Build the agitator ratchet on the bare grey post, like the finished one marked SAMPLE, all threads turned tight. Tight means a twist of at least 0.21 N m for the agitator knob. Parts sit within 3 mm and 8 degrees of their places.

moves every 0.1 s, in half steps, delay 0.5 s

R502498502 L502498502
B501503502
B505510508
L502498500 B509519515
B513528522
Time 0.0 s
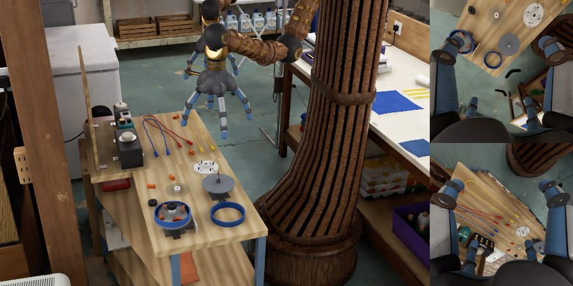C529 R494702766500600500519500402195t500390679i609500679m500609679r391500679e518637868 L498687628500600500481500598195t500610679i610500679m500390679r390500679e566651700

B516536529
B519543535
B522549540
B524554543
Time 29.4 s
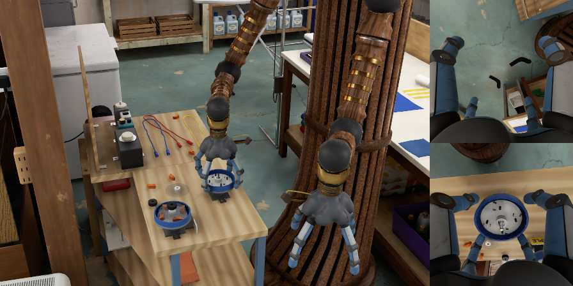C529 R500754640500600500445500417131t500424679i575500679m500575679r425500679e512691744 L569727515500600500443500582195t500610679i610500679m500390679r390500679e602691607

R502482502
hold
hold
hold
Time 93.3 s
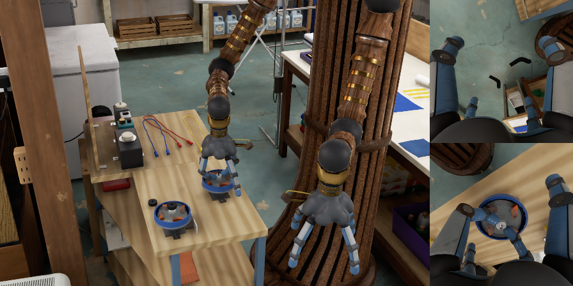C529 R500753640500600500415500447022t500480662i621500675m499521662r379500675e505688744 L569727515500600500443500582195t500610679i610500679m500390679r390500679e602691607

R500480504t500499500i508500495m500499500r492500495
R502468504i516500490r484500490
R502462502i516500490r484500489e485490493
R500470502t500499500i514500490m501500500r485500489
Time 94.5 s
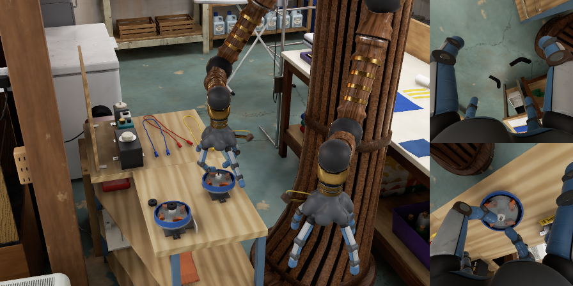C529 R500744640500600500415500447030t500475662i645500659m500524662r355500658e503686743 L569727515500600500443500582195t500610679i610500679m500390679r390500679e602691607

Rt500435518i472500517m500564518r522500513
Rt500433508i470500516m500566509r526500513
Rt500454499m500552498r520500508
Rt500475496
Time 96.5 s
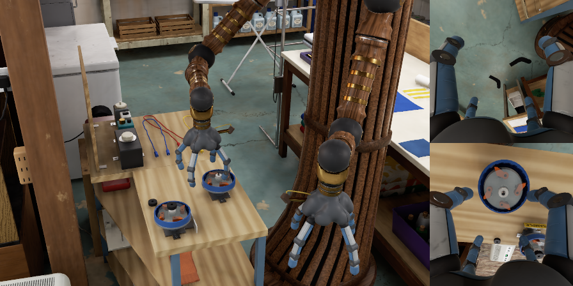C529 R484743635499600500465500406151t500411679i581500679m500582679r417500679e485673740 L569727515500600500443500582195t500610679i610500679m500390679r390500679e602691607

R457504490498450500500t500510500i488500500m500488500r512500500e471462482
R456504492498450500500t500511500i488500500m500488500r512500500e477466482
R458504493498450500500t500512500i488500500m500488500r512500500
R457502490498450500500t500512500i488500500m500488500r512500500
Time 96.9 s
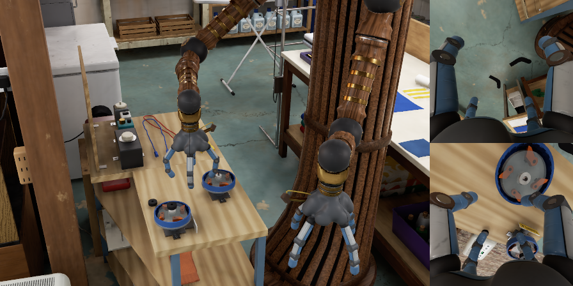C529 R474744633500600500504500400126t500422679i567500679m500568679r432500679e478665737 L569727515500600500443500582195t500610679i610500679m500390679r390500679e602691608

R457502490500450502500t500512500i488500500m500488500r512500500
R457504490500450502500t500512500i488500500m500488500r512500500
R457504490500450500500t500512500i488500500m500488500r513500500
R459504491498450500500t500512500i495500500m500495500r506500500
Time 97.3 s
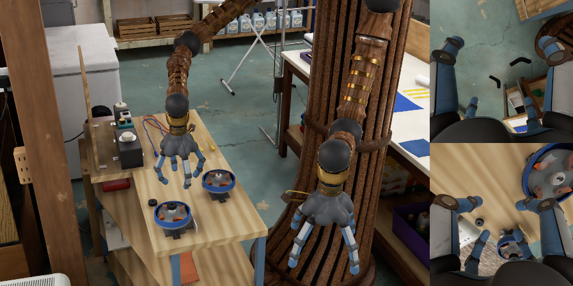C529 R465746630500600500542500409099t500435679i553500679m500554679r446500679e472657733 L569727515500600500443500582195t500610679i610500679m500390679r390500679e602691608

R459504491498450502500t500512500i495500500m500494500r506500500e490474471
R458506493498450502500t500512500
R460516493500454500500t500504498i491500497m500491497r509500497
R464528493500460500500t500501500i499500500m500498500r502500500
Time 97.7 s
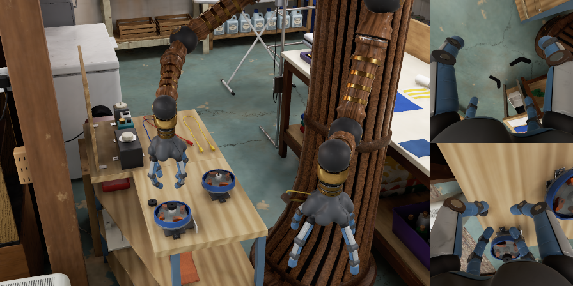C529 R454747627500600501574500433070t500450679i539500679m500540679r460500679e469651728 L569727515500600500443500582195t500610679i610500679m500390679r390500679e602691608

R478538494498472502500t500502499i497500499m500497499r503500499
R488542499498484502500t500510497i489500495m500489495r511500495
R498536502t500501501i502500501m500502501r498500501
R500522504t500501500i499500500m500499500r501500500
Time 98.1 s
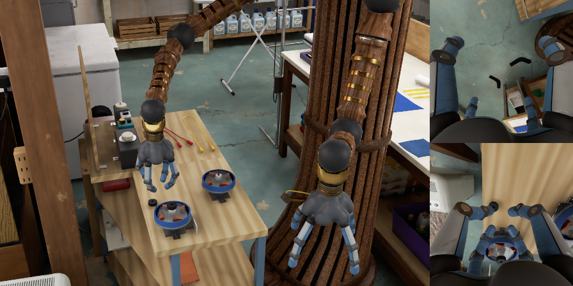C529 R445749625500600500594500466048t500465679i532500679m500533679r467500679e467646723 L569727515500600500443500582195t500610679i610500679m500390679r390500679e602691608

R502510504500500502500t500497502i508500503m500508503r492500503
hold
hold
hold
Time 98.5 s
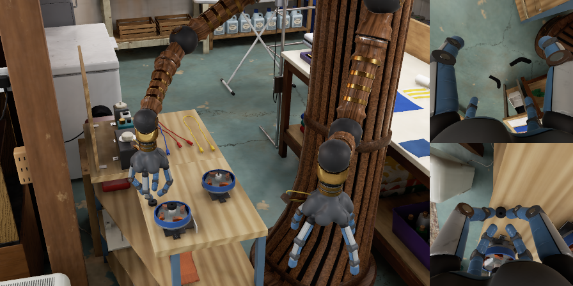C529 R440758623501600500599499484034t500471677i524500676m500525676r475500676e469647716 L569727515500600500443500582195t500610679i610500679m500390679r390500679e602691608

R500498502500490500500
R500498502500478500500
R500498504500468500500e499492490
R500498504498462500500
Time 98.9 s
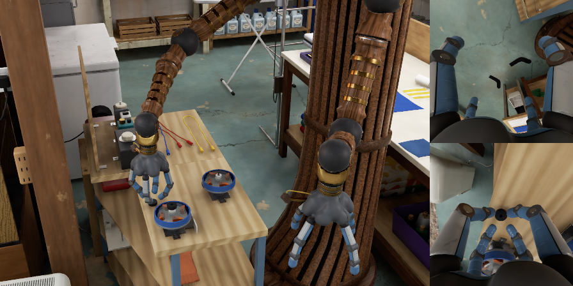C529 R440760623500600500599500484043t500468679i531500678m500531678r469500678e471648715 L569727515500600500443500582195t500610679i610500679m500390679r390500679e602691608

R500496504498468500500
R500498504500480500500
R500498502500490500500
hold
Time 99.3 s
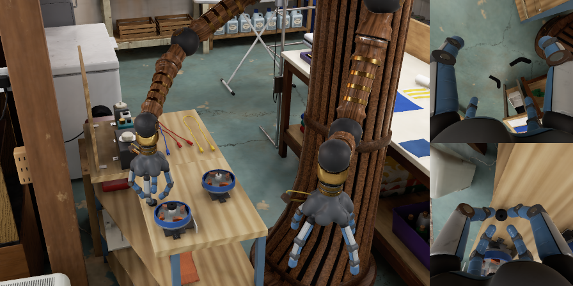C529 R440760623500600500600500496044t500468679i531500678m500532679r468500679e471648715 L569727515500600500443500582195t500610679i610500679m500390679r390500679e602691608

hold
hold
R502504502500504500500
R502512502500508500500
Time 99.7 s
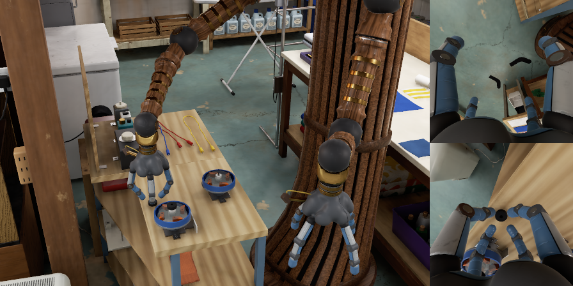C529 R440760624500600500599500517044t500468679i531500679m500532679r468500679e470647715 L569727515500600500443500582195t500610679i610500679m500390679r390500679e602691608

R502520502500508500500
R500526502500508500500
R502522500
R502514502
hold
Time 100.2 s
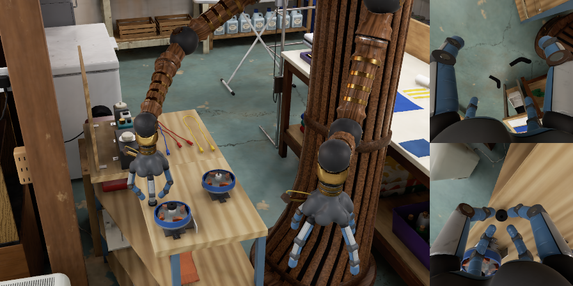C529 R440761623500600500599500516044t500468679i531500679m500532679r468500679e470647715 L569727515500600500443500582195t500610679i610500679m500390679r390500679e602691608

hold
Rt500502500i498500500m500498500r502500500
R502498502t500505500i496500500m500496500r505500500
hold
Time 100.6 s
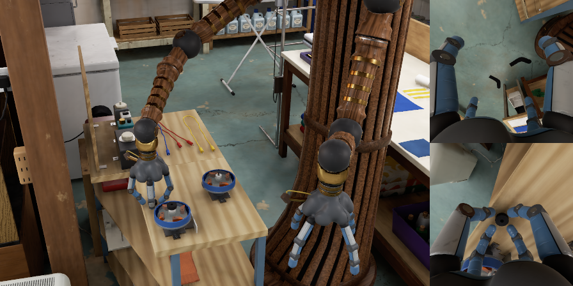C529 R440766623501600500599499511044t500468679i531500679m500532679r468500679e473650712 L569727515500600500443500582195t500610679i610500679m500390679r390500679e602691608

Rt500505500i496500500m500495500r505500500
Rt500505500i496500500m500495500r505500500
Rt500505500i496500500m500495500r505500500
Rt500505500i495500500m500495500r505500500
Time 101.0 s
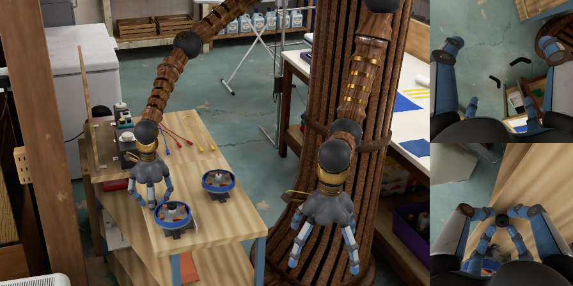C529 R440767623500600500599500511044t500468679i531500679m500532679r468500679e473650711 L569727515500600500443500582195t500610679i610500679m500390679r390500679e602691608

Rt500500501i495500500m500499500r505500500
Rt500503498i496500498m500496498r504500498
Rt500508496i489500494m500488494r511500494
Rt500513492i482500489m500481489r518500489
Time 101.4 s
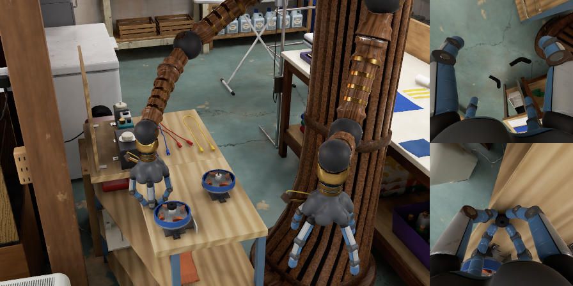C529 R440767623500600500599500511032t500475679i527500679m500526679r474500679e473650711 L569727515500600500443500582195t500610679i610500679m500390679r390500679e602691608

Rt500514492i480500488m500479488r520500488
Ri481500489m500480489
Rt500513493r519500489
hold
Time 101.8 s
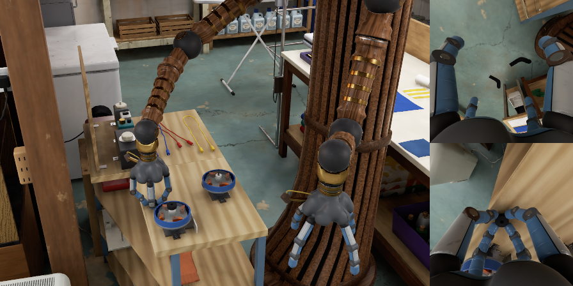C529 R440767623500600500599500511028t500477679i524500679m500524679r477500679e473650711 L569727515500600500443500582195t500610679i610500679m500390679r390500679e602691608

hold
R502486504
R506472504500496502500e490484505
R521456508500486502500e480478520
R541448515500474500500e477482534
R564454523500460498500e476486542
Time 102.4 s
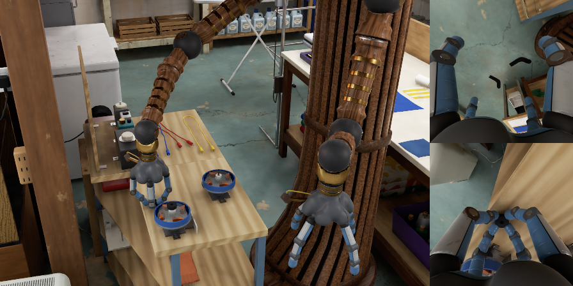C529 R440767623500600500599500511025t500478678i523500678m500523678r479500678e473650711 L569727515500600500443500582195t500610679i610500679m500390679r390500679e602691608

R584464525500448498500e481486541
R594468528500442498500e483486533
R594466528502440498500e484482525
R594468528502440498500e487482517
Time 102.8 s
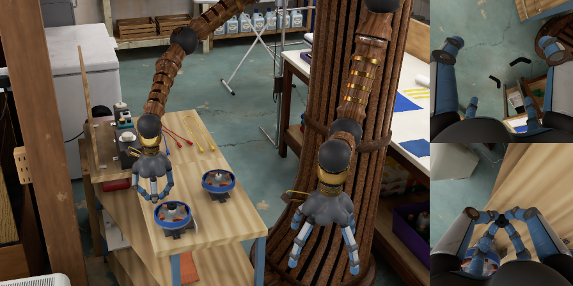C529 R443760624499600500598501519025t500478678i523500678m500523678r479500678e470647715 L569727515500600500443500582195t500610679i610500679m500390679r390500679e602691608

R594468528502442498500e487478511
R594468528502442498500
R594468528502442496500
R588470525502444496500
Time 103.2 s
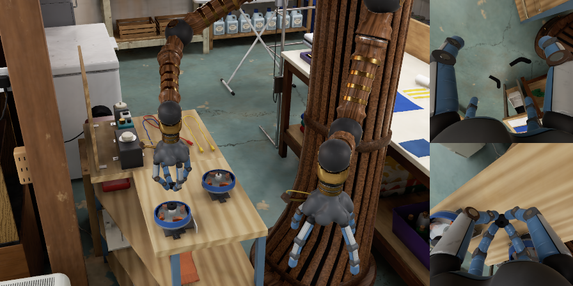C529 R461751629499600499583501555025t500479678i523500678m500523678r479500678e465644726 L569727515500600500443500582195t500610679i610500679m500390679r390500679e602691608

R578474525502450498500
R563484519500460498500
R549496514500470498500
R527506508502484498500
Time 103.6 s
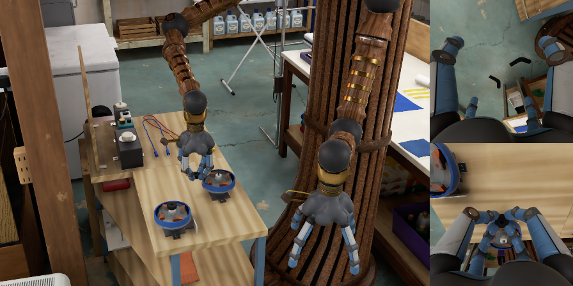C529 R482744635499600499551501586025t500479678i523500678m500523678r479500678e461639731 L569727515500600500443500582195t500610679i610500679m500390679r390500679e602691607

R510512505502494498500
R502510504
hold
R502498502
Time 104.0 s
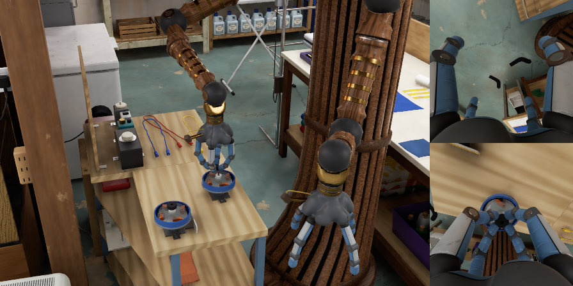C529 R498740639499600499518501598025t500479678i523500678m500523678r479500678e459634730 L569727515500600500443500582195t500610679i610500679m500390679r390500679e602691607

hold
hold
hold
R502500502
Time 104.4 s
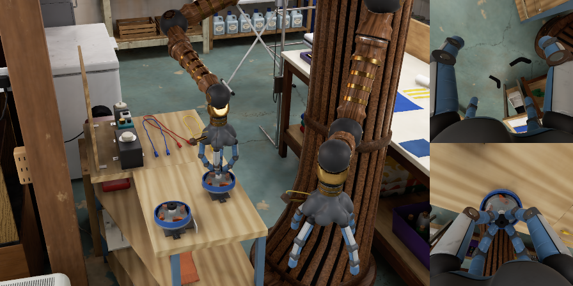C529 R500742640500600500513500599025t500479678i523500678m500523678r479500678e460635729 L569727515500600500443500582195t500610679i610500679m500390679r390500679e602691607

R502502502
R502506502
R502508502
R504510504
R502510504
R502508502
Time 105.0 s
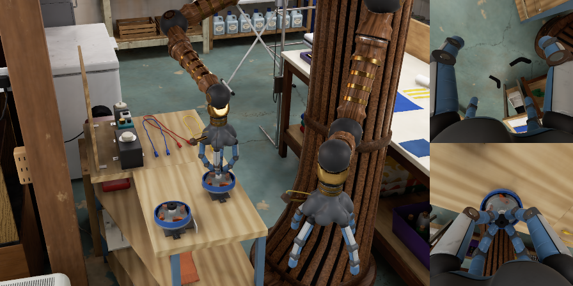C529 R500742640500600500513500599025t500479678i523500678m500523678r479500678e460635729 L569727515500600500443500582195t500610679i610500679m500390679r390500679e602691608

R502510502
R500498502
hold
hold
